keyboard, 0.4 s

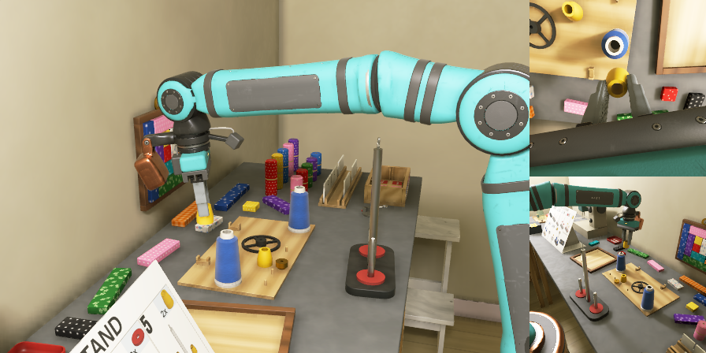R -123 399 1034, 12 99 1, 3 1 -100, 26. Base. Camera 572, 0 31 95, 100 0 0

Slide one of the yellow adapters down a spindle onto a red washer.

> d92 r18 s30 q12 x7
